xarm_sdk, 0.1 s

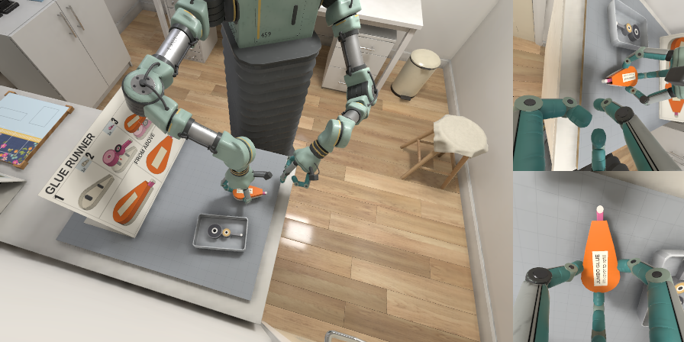R 502 -243 52, 1 0 -100, 65 -76 0, 52, tips 0 -32 145, 32 19 146, -29 17 145. L 521 -93 88, 10 -66 -74, 11 -74 67, 9, tips 0 0 147, 16 -9 108, -16 -9 108. Base. Camera 864 -320 859, -46 16 -87, 29 96 3
right.set_servo_cartesian([501.6, -243.5, 51.9, 179.8, -0.6, 40.5])
right.set_gripper_position(313)
right.move_thumb(0.0, -31.8, 145.5)
right.move_index(31.7, 19.5, 145.9)
right.move_middle(-28.8, 17.2, 145.4)
left.set_servo_cartesian([520.8, -92.5, 87.8, 138.2, 0.0, 8.8])
left.set_gripper_position(52)
left.move_thumb(0.0, 0.0, 146.9)
left.move_index(16.2, -9.2, 107.9)
left.move_middle(-16.0, -9.1, 107.9)
base.move(0.0, 0.0, 0.0)

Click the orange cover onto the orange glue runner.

right.set_servo_cartesian([501.4, -243.1, 41.2, 179.8, -0.6, 40.6])
right.set_gripper_position(223)
right.move_thumb(0.0, -1.7, 131.8)
right.move_index(-5.7, -4.3, 124.9)
right.move_middle(6.9, -3.2, 124.5)
left.set_servo_cartesian([521.2, -92.5, 87.5, 138.2, 0.1, 8.8])
left.set_gripper_position(51)
left.move_thumb(0.0, -0.5, 146.7)
left.move_index(15.8, -8.7, 108.6)
left.move_middle(-16.1, -9.3, 107.8)
